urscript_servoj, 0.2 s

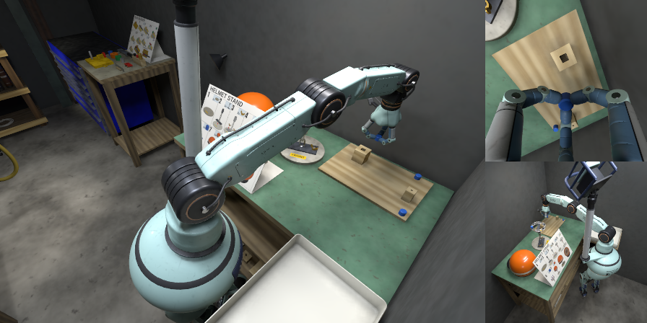R joints -36 60 34 -2 74 45, 582 432 164, 9 10 -99, 99 -15 8, 16, tips 0 -16 132, 14 7 131, -15 8 132. Torso joints 310. Base. Camera 144 -386 738, -7 75 -66, 100 9 -1
servoj([-0.6309, 1.0498, 0.5975, -0.0289, 1.2885, 0.7827])
rq_move(226)
set_thumb([0.000, -0.016, 0.132])
set_index([0.014, 0.007, 0.131])
set_middle([-0.015, 0.008, 0.132])
set_torso([0.310])
set_base([0.000, 0.000, 0.0000])

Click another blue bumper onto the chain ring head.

servoj([-0.6974, 1.0626, 0.4832, -0.0201, 1.4049, 0.6881])
rq_move(252)
set_thumb([0.000, -0.001, 0.121])
set_index([-0.006, -0.003, 0.115])
set_middle([0.007, -0.006, 0.112])
set_base([0.000, 0.000, 0.0001])
